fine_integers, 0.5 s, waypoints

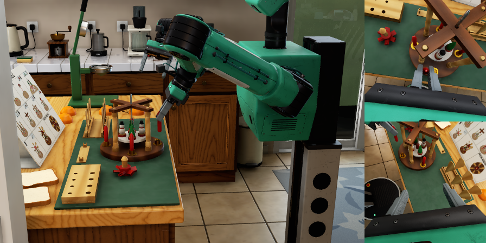R 461 -256 235, 33 55 -76, 94 -23 24, 80. L 450 48 145, 54 0 -84, 0 -100 0, 13. Base. Camera 529 1628 632, -9 -95 -30, -100 10 1
46145,-25576,23453,-21009,-17915,-9594,8038,44977,4799,14509,30145,18,8826,1256,0,0,0

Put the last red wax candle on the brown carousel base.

46185,-25503,23447,-21005,-17917,-9593,8038,45420,314,11059,30088,-7,8787,0,-2,-3,-1
